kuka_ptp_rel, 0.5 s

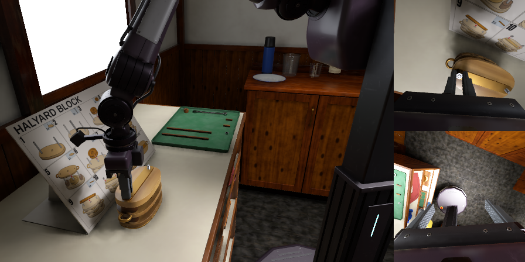R joints 137 34 -123 108 -76 35 156, 457 -165 1242, 0 0 -100, 0 -100 0, 110. L joints 25 108 -144 78 31 27 170, -124 678 961, 1 0 -100, 99 -16 1, 12. Torso joints 880. Base. Camera -689 613 1371, 89 -16 -42, -18 -98 0

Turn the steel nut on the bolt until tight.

R: PTP_REL {A1 0.04, A2 0.10, A3 0.01, A4 0.12, A5 -0.01, A6 -0.03, A7 0.03}
L: PTP_REL {A1 -12.52, A2 -5.53, A3 2.90, A4 -1.97, A5 10.97, A6 -3.87, A7 -51.28}
L: GRIP(0.0)
